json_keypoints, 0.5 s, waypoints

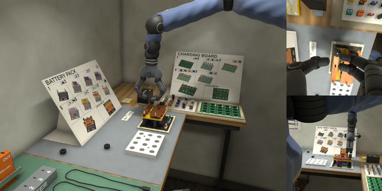R 735 -403 902, 2 4 -100, -100 -4 -2, 23, tips 0 -24 158, 15 22 161, -15 22 161. Base. Camera 459 615 1320, 27 -90 -35, -96 -29 1
{"arm": {"points": [732.3, -407.3, 1021.8, 756.3, -402.0, 902.4, 712.9, -403.6, 901.5], "thumb": [0.0, -23.5, 158.1], "index": [15.2, 22.5, 160.7], "middle": [-15.2, 22.4, 160.6]}, "base": [0.0, 0.0, 0.000]}

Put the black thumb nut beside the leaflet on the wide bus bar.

{"arm": {"points": [796.3, -227.2, 1017.4, 819.8, -230.8, 897.8, 776.8, -224.4, 897.1], "thumb": [0.0, -22.8, 158.2], "index": [15.2, 22.6, 160.6], "middle": [-15.2, 21.7, 160.5]}}
